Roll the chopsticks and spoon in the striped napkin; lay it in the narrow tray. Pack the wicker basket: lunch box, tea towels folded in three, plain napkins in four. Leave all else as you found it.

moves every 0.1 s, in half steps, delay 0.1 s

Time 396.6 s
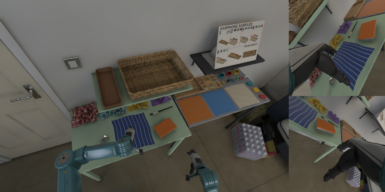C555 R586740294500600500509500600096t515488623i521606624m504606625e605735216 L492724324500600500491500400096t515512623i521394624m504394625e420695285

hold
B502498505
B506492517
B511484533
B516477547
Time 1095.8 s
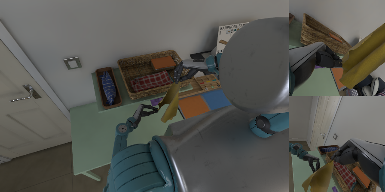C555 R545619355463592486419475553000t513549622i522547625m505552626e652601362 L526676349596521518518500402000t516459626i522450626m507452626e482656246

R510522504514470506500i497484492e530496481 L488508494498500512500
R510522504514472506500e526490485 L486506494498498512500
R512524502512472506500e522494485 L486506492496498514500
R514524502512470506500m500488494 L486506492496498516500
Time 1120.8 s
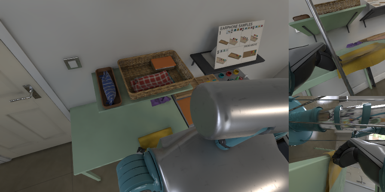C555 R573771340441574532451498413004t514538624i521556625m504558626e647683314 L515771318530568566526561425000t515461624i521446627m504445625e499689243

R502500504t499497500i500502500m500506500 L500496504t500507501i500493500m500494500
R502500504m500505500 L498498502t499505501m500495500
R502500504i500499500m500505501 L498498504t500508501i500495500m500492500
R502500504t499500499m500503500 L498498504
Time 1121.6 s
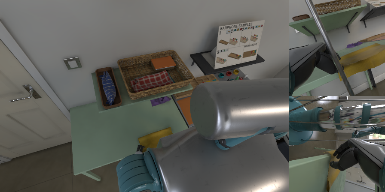C555 R574771342441574532451498413022t515528624i521566626m504566625e647683314 L514770320530568567526561425022t515471625i522435625m504435626e498689242

hold
R504500496498504500500t500499500 L498500494t500501500i500499500
R508498492496508498500i500501499m500501500 L498498488
R510494488494512498500 L496498480498500498500
R512492486494514498500t500499500i500502500m500502500 L495498476498502496500m500499500
R512494488492514496500t500499500m500501500e524490489 L495498474498502496500
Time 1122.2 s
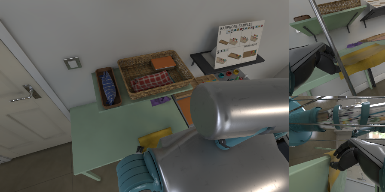C555 R576771340443575533446496416024t515527624i521566625m504566625e649682312 L514769317531568566526561425023t515472625i522434625m504435626e498688240

R510492490492516496500t500498500m500501500e522490495 L493498476498504496500t500501500i500499500m500499500
R508490496490516494500t500499500e520490496 L493498476496506494500
R506486500490516494500t500499500i500501500m500501500e516490498 L491496476496508492500t500502500m500499500
R504482504488516494500 L489494474494514488500
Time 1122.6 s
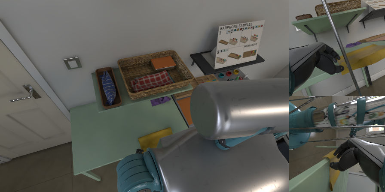C555 R578769338450579534437493423026t515526624i521568625m504568625e653680310 L512769312535569564526558423024t515473625i522434625m504434626e495687236

R506478504486516492500t500499500m500501500 L487494472492518486500i500499500m500499500
R506476504484516492500m500501500 L485494474492522484500
R504472506484518492500t500498500i500501500m500501500 L485492476492524482500t500501500i500498500m500499500
R504472506484518490500m500501500 L486492480488524482500
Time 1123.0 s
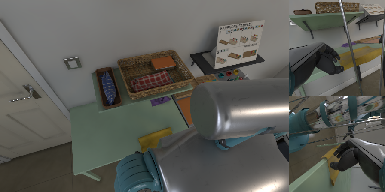C555 R580765339458585531427489432028t515525624i521569625m504569625e658677312 L511768306549568555522551417027t515474625i522433625m504433626e486685234

R504472506482518490500i500501500m500501500 L488494482486522482500t500501500m500498500
R504472508482520490500i500501500 L490496486486518482500t500501500
R502474508480520488500t500499500i500501500m500501500 L492498490484514482500
R502476508480520488500 L496498496482510480500
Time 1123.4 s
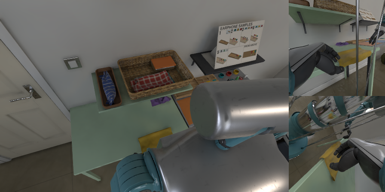C555 R581759340468591525418487445030t515524624i521570625m504570625e662673315 L509766301565565539514541410029t515475625i522431625m504431626e475682235

R500478508478522489500t500499500i500501500m500501500 L498500500480504480500
R498480510476524489500 L498502502478498481500
R498480512476524489500t501499500i500501500m500501500 L498504502476494481500t500501500i500499500
R498482514476524491500 L498506502473490479500
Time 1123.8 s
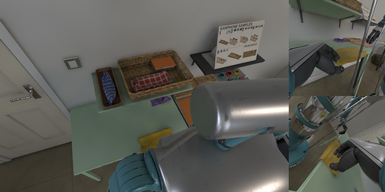C555 R581754341480597514409486461032t515523624i521571625m504571625e664671319 L508766301575560528516525404030t515475625i522431625m504430626e470681238

R498482514476524491500t500499500i500501500m500501500 L500506502473488479500
R498484514476522493500 L502506502476486481500
R498486514476522493500t500499500 L500506502476484481500
R498488512476522495500 L500508502475482479500
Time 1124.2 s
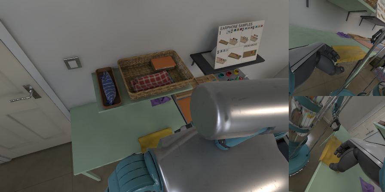C555 R581751344488599499403488479034t515522624i521572625m504572625e663670321 L509767301582553523526503403031t515476625i522430625m504430626e468680239

R498488514476522497500t500499500m500501500 L500508502477480479500
R498488514476520497500 L502508500477480479500
R498488514478520497500i500501500 L502506500479480478500
R498488514478520499500 L500508500479480478500
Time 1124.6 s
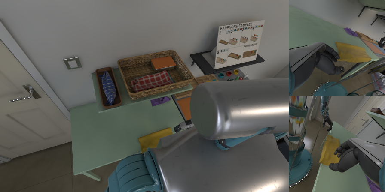C555 R581748346490598483401489497035t515522624i521572625m504572625e662670323 L509768301586543527538481409031t515476625i522430625m504430626e468680239

R498490514478518499500 L502508500481478478500
R498490514478518501500 L502508500481478478500
R498492514478520501500t500499500 L502508498481478478500t500501500m500499500
R500492514478520503500 L502508498483476478500
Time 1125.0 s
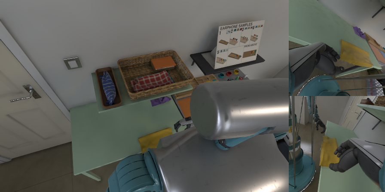C555 R581745349487594469401491513036t515522624i521573626m504573625e661670325 L509770302587534535547462420031t515476625i522430625m504430626e469681239

R500492514480518502500m500501500 L502506500483476478500
R498492512480518502500 L502506500483476478500
R498492512480518502500t500499500i500501500 L504508500483476478500
R500492514480518504500 L504508498485476478500
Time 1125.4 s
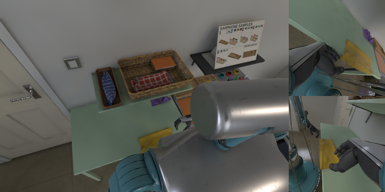C555 R580743351480588457404492528037t515521624i521573626m504573625e660671325 L509771302585525547552445435032t515477625i522430625m504430626e471682238

R500494514480518504500 L504508498487476478500
R500494512480518506500 L504508498487474476500
R500492512482518506500 L504508500487474476500i499499500
R500494510482518506500 L504506500487474478500
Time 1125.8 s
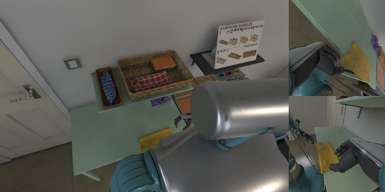C555 R580741353471580447409494541038t515520624i521574626m504574625e659672325 L510772302579516560552430451032t515477625i522430625m504429626e475683237

R500494510482518506500t500499500m500501500 L504506498489474478500
R500494510482518508500 L504506498489474476500
R500494510482518508500i500501500 L504508500489474476500
R500496512484518508500 L506508500489474476500
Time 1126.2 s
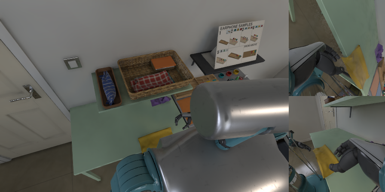C555 R579740355459571442416496554039t515520624i521574626m504574625e658673324 L510773302568509573546418467032t515477625i521429625m504429626e478684236

R500496512484518510500t500499500 L506506500491474478500
R500494510484518510500 L504506498491474478500
R500494508484516510500i500501500m500501500 L506506500491474476500
R500496510484516510500 L506506500493472476500
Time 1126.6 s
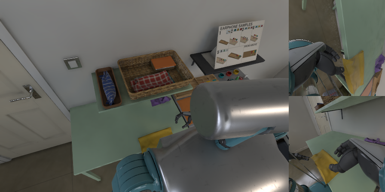C555 R579738358447560440424497565040t515519624i521575626m504575625e657675322 L511774303554504584537409481032t515477625i521429625m504429626e482685236

R500496510484518510500t500499500 L506506500493472476500t500501500m500499500
R500494510486518512500 L506506500493474476500
R500496508486518512500i500501500m500501500 L504506500493474478500
R500496506490514510500t501499500 L504506500496478482500
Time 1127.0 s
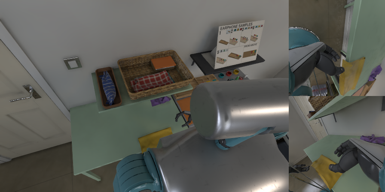C555 R579736360435548442433499574042t515518624i521575626m504575625e656676319 L511775303536500593522403492033t515477625i521429625m504429626e486685236

R500498506492510508500 L504504500496484486500
R500498502496506504500
L502500502500498498500
hold
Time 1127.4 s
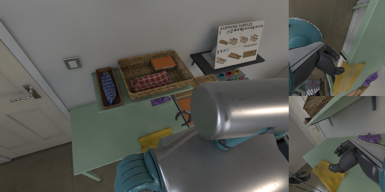C555 R578736361427541445439500579043t515518624i521576626m504576625e655678317 L512776303525500597513401497034t515477625i521429625m504429626e489686235

L500500500
Lt500501500i500498500m500499500
L500502502500506500500
L502502506500512500500t500502500m500498500
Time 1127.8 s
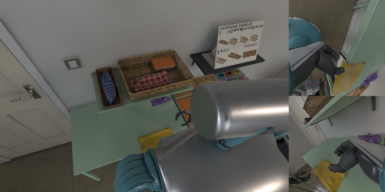C555 R579736361427541445439500580044t515518624i521576626m504576625e655678317 L512776303525500597513401496035t515478625i521428625m504428626e489686236

L502504510500518500500i500498500
L504506510500522498500t501502500
L502508512498524498500t501502500i500498500m500498500
L504506514498524500500t500502500
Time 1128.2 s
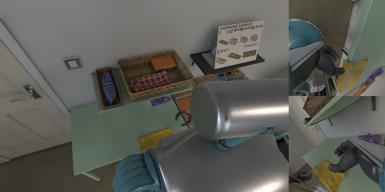C555 R579735361427541445439500580044t515518624i521576626m504576625e655678317 L513777305538499592511401495038t515480625i521426625m504426626e485686239

L504506514500524500500t500503500i500498500m500498500
L504506514500522498500
L504504516500516500500t500503500i500498500m500498500
L504502514500512500500
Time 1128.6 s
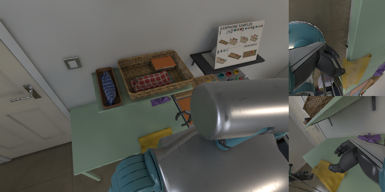C555 R579735361427541445439500580044t515518624i521576626m504576625e655678317 L515779308553499585510401493043t515482625i521424625m504424626e480687246

L504500514t500501500
L502500516m500499499
L502500518
L500500518
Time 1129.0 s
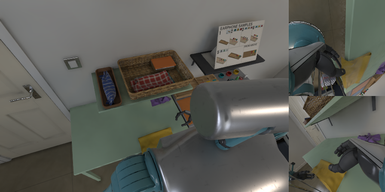C555 R579735361427541445439500580044t515518624i521576626m504576625e655678317 L515779311556499583509401493046t515484624i521423625m504423625e479687250

L500500518
L500500516
L502500512
L502500508t500498500i500502500m500502500
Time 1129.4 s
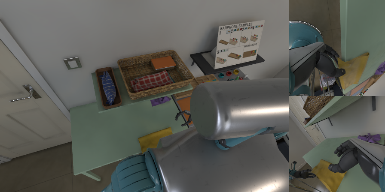C555 R579735361427541445439500580044t515518624i521576626m504576625e655678317 L516779314556499583509401493046t515484624i521423625m504422625e479688252

L502498504t500496500m500501500
L500494500t500498500m500501500
L500490498t500497500i500502500
L502488498t501491499i500506499m500503500
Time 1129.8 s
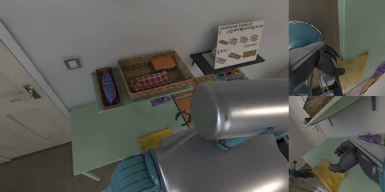C555 R579735361427541445439500580044t515518624i521576626m504576625e655678317 L516778315556499583509401493042t515481625i521425625m504424625e479687252

L502490498t500496500i500504500m500504500
L500492498t500496500i500504500m500504500
L500492498i500503500m500504500
L500492498t500497500i500501500m500504500
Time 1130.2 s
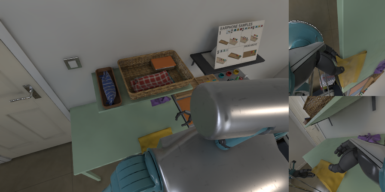C555 R579735361427541445439500580044t515518624i521576626m504576625e655678317 L516776315556500583510401493032t515476624i521429625m504428625e477687249

L500492500i500501500m500504501
L500492500t500497500m500504501
L500492500i500504499m501500500
L500494502500500500500t500490498i500512498m500502499
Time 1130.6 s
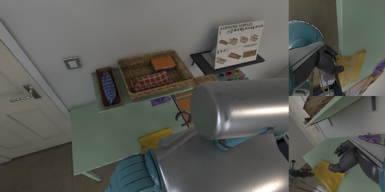C555 R579735361427541445439500580044t515518624i521576626m504576625e655678317 L516775314556500583509401493030t516473624i521424626m504432626e476686248

Lt501483495i500518496m500505498
Lt502480493i500522495m500507497
Lt501487495i500521495m500505498
R500500500 Lt500496499i500520496
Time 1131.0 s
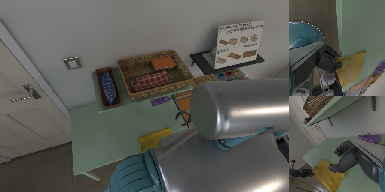C555 R579736361427541445439500580044t515518624i521576626m504576625e655678317 L516775314556500583509401494009t517455619i520424626m504438623e475686247

Lt499504502i500517497m500499501
Lt499509504i500515498m500498502
Lt499508503
Lt499515504i501512499m500497502
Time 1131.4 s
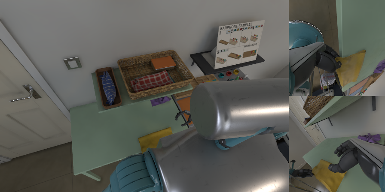C555 R578735361427541445439500580044t515518624i521576626m504576625e655678317 L516774314556500583509401494013t516458621i520424627m504437624e475686247

Li501514498m500498501
L500500500t499509502i501515497m500498500
L500502500t500504501i500518497m500499500
L500504500t500502500i500518496m500499500
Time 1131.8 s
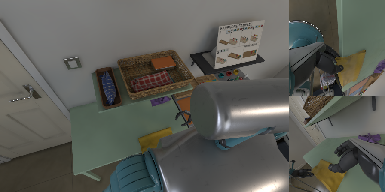C555 R578735361427541445439500580044t515518624i521576626m504576625e655678317 L516775314556500583509401494026t515471624i521425627m504435625e475686247

L502506498i500519495m500499500
Lt500501500i500519495
L502500496i499519495
L502498494i499519494
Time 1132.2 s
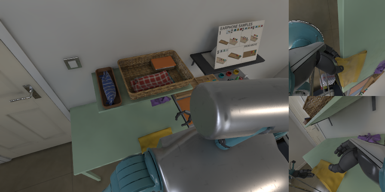C555 R578736361427541445439500580044t515518624i521576626m504576625e655678317 L516776314556500583509401494026t515473624i522429626m504434625e476686248

Li499517495
L502496494t500497500i499510498m500501500
L502492494t501493498i499509498m500502499
L502492494t501491498i499510498m500503499
L502492496t500502500i499509498m500500501
L502494496i499512498m500499501
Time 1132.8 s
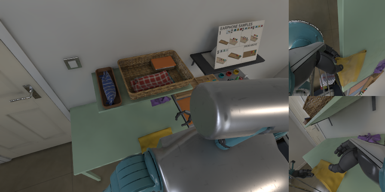C555 R578736361427541445439500580044t515518624i521576626m504576625e655678317 L516775314556500583509401493021t516467623i522425627m504435624e476686247

Li499515498
Li499518497
Li499520496
Li499522495
Li499524495
Lt500501501i499522495
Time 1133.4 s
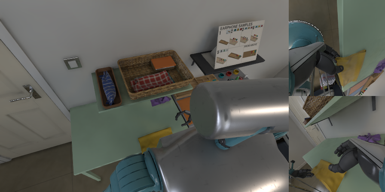C555 R578736361427541445439500580044t515518624i521576626m504576625e655678317 L516775314556500583510401494027t515472624i522425627m504435625e476686247

L502498496i498525494
L502502498i498526492
L502506496i499527492
L498514496t500499500i500504499
L498516498t500500499i501487504m500499500
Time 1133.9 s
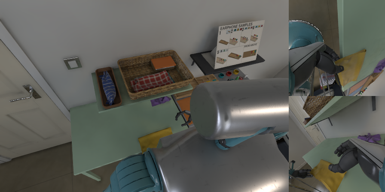C555 R579735361427541445439500580044t515518624i521576626m504576625e655678317 L517775314556499583509401493016t515473625i520449621m504435625e476686248

L500512500i501485505
L500506500
Li500496501
hold
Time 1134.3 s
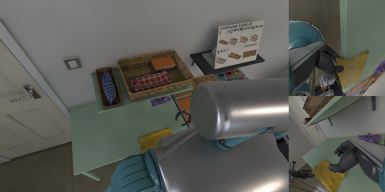C555 R578736361427541445439500580044t515518624i521576626m504576625e655678317 L517777314556499583509401493023t515472624i521435625m504434626e478687250

L500498500
L500494500
L500490500m500501500
L500488500
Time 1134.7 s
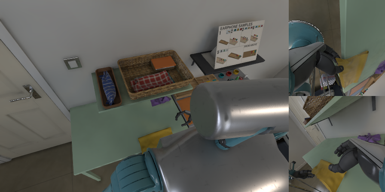C555 R578736361427541445439500580044t515518624i521576626m504576625e655678317 L517777314556500583509401493024t515472624i521434625m504434626e477687249

L500488500
L498492500
L498494500
L500496500
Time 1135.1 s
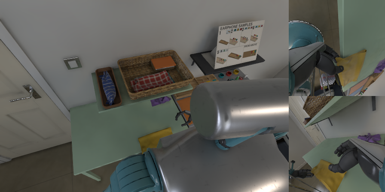C555 R578736361427541445439500580044t515518624i521576626m504576625e655678317 L516775314556500583510401493023t515473624i521434625m504435625e476686247

hold
hold
hold
L500498500498492496500
L502498502496486492500
